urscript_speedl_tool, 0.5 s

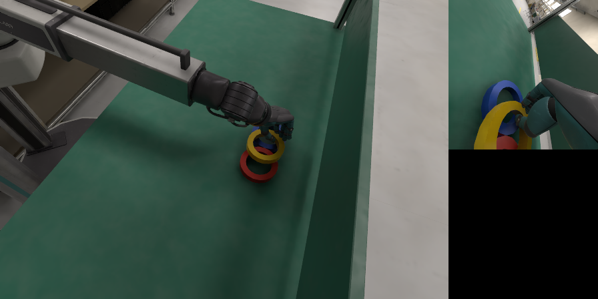R 189 583 420, 30 93 -22, 71 -6 70, 9, tips 15 37 122, 20 62 123, 4 61 123, -13 56 119, -28 58 108. Camera 622, 6 84 53, 100 -7 0

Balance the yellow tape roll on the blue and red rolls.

speedl(in_tool([0.000, 0.000, 0.000, 0.00, 0.00, 0.00]), a=5)
rq_move(210)
set_thumb([-0.007, -0.067, 0.031])
set_index([-0.001, 0.047, 0.013])
set_middle([-0.002, 0.030, 0.010])
set_ring([0.000, 0.011, 0.002])
set_little([0.000, 0.010, 0.000])
